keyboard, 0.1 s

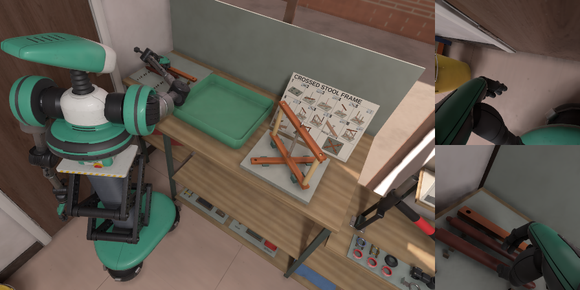R -289 924 1418, 1 98 20, 55 -17 81, 26, tips 15 27 124, 23 67 126, 6 68 125, -10 40 66, -21 39 60. L -791 1508 741, 47 88 2, 82 -45 35, 96, tips 15 12 123, 21 -106 124, 4 -106 125, -13 -107 122, -28 -104 102. Base. Camera 1829, 4 75 66, 100 -6 0

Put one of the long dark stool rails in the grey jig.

R> f6
